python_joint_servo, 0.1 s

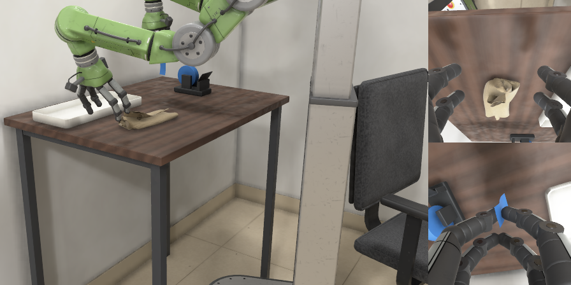R joints 13 -22 77 53 50 -144 -10, 446 -312 158, -9 -10 -99, 61 78 -13, 0, tips 18 -4 148, 18 10 148, -18 4 148, -18 -7 148. L joints -1 3 27 72 148 142 -71, 469 99 74, -16 -36 -92, 92 -40 0, 88, tips 18 52 147, 18 -53 147, -18 -53 147, -18 53 147. Torso joints 840. Base. Camera -56 1344 441, 17 -93 -32, -98 -19 3
right.servo_j([0.228, -0.387, 1.337, 0.925, 0.869, -2.510, -0.181])
right.gripper.move(0.000)
right.move_thumb(0.018, -0.004, 0.148)
right.move_index(0.018, 0.010, 0.148)
right.move_middle(-0.018, 0.004, 0.148)
right.move_ring(-0.018, -0.007, 0.148)
left.servo_j([-0.018, 0.047, 0.467, 1.261, 2.576, 2.473, -1.248])
left.gripper.move(0.088)
left.move_thumb(0.018, 0.052, 0.147)
left.move_index(0.018, -0.053, 0.147)
left.move_middle(-0.018, -0.053, 0.147)
left.move_ring(-0.018, 0.053, 0.147)
torso.move(0.840)
base.move(0.000, 0.000, 0.000)

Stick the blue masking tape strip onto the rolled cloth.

right.servo_j([0.106, -0.433, 1.299, 1.022, 0.858, -2.474, -0.361])
right.move_thumb(0.018, 0.009, 0.141)
right.move_index(0.018, -0.008, 0.140)
right.move_middle(-0.018, -0.014, 0.139)
right.move_ring(-0.018, 0.009, 0.140)
left.servo_j([0.075, 0.114, 0.458, 1.157, 2.599, 2.520, -1.374])
left.gripper.move(0.089)
left.move_thumb(0.018, 0.053, 0.147)
